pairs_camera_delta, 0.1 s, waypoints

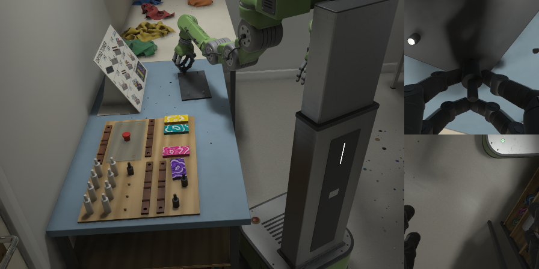R 535 -281 1827, 5 81 58, -88 31 -36, 126, tips 18 -74 147, 18 74 147, -18 74 147, -18 -74 147. L -102 -348 1923, -14 66 74, -83 33 -45, 16, tips 18 16 146, 18 -16 146, -18 -7 143, -18 5 143. Base. Camera 887, -5 -81 -58

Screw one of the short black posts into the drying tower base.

R: position x=+0 y=+0 z=+0 rotation rx=+0.1 ry=+0.0 rz=+0.0 | L: position x=+0 y=+7 z=+5 rotation rx=+0.1 ry=+0.0 rz=-0.1 grip=-14 thumb thumb_x=+0 thumb_y=-10 thumb_z=-4 index index_x=+0 index_y=+15 index_z=-6 middle middle_x=+0 middle_y=+5 middle_z=-3 ring ring_x=+0 ring_y=-5 ring_z=-2 | base forward=+0 left=+0 turn_left=+0.0
